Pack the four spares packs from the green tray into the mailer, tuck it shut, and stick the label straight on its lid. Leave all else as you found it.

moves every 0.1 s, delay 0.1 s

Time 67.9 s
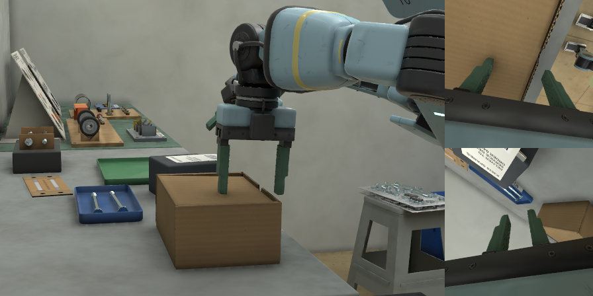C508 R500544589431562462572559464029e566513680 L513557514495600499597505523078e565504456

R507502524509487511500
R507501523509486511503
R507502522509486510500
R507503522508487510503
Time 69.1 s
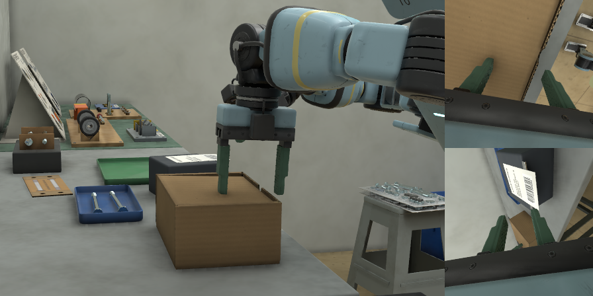C508 R508546614432548444546587519038e604531694 L513558514495600499597505523078e565504456

hold
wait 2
R495514499 L497487497501500498497
R490527499500499500500 L494472491501500498478
R488528498 L486472482500501499500e503487502
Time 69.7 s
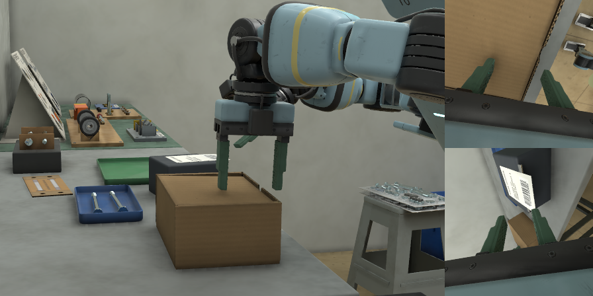C508 R507550614433548444546587519041e604531694 L512554513496600499597504523068e565504456

R488524497500499500500 L478482472500502499477e502492501
R486514495 L475488467501502498500
R485504494500500500489 L474490465501501498478
R491496496 L474490466500501499500
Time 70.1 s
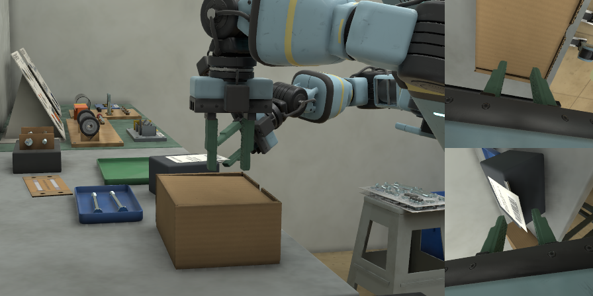C508 R502558612433548443546587520041e598529693 L504546503498600500598502521038e566501457

R497493499 L476491469500502499500
R500495500 L485495481
hold
hold
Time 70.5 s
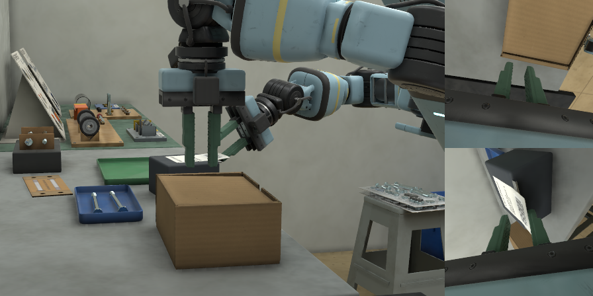C508 R500556611433548443546587520030e595528693 L494543490500600501598500519020e564502460

R501500500500500500470 L500499500
hold
R500500500
hold
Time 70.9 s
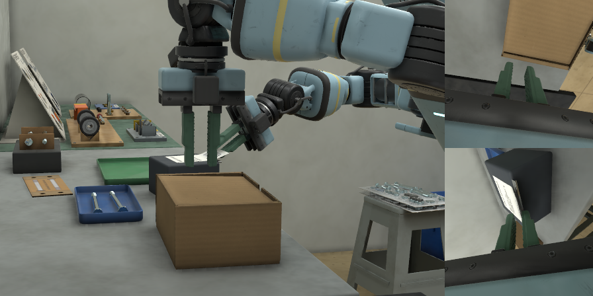C508 R500556611433548443546587520004e596528693 L494542490500600500598500519020e564502461

hold
hold
R501477501
R503453502e501501499
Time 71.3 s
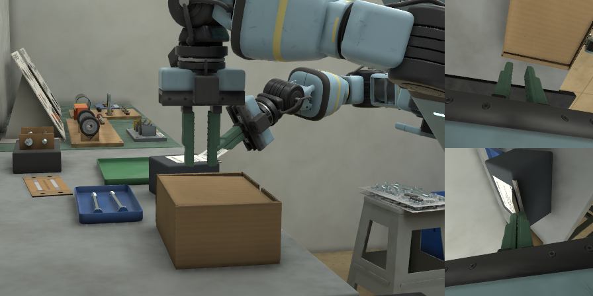C508 R500556611433548443546587520000e596528693 L494542490500600500598500519020e564502461

R505444502e497500499 L501500500
R504447497e491495499
R503463479500501500500e479488495
R502480460500503500500
